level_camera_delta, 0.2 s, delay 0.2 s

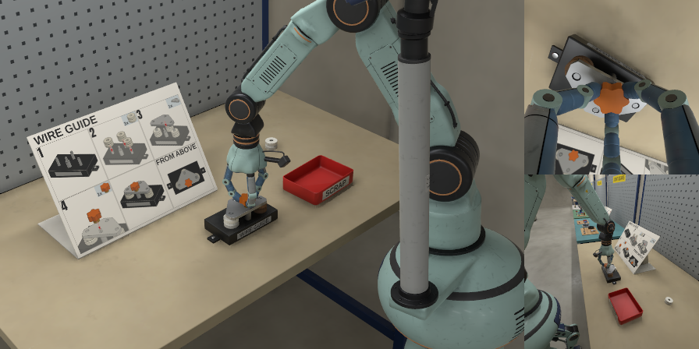R -41 956 1417, 0 100 -1, -72 -1 -69, 26, tips 0 -21 146, 18 10 146, -18 10 146. Base. Camera 1046, 0 53 85, 100 1 0

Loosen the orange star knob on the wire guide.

R500499501501391501485t500509496i488492494m513493494
